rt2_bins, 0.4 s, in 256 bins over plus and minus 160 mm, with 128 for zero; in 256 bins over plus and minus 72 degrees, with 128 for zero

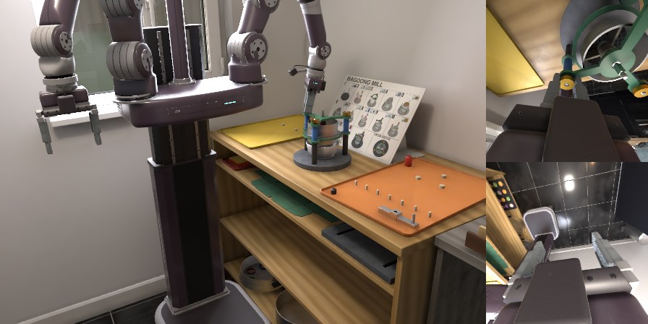R 272 -390 300, 0 0 -100, 0 -100 0, 94. L -2 474 192, -9 -17 -98, 87 -49 0, 28. Base. Camera 1229 -448 572, -83 42 -36, 47 88 -5

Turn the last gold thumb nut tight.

0 128 128 128 128 128 128 0 128 128 128 127 113 50 255 128 128 128
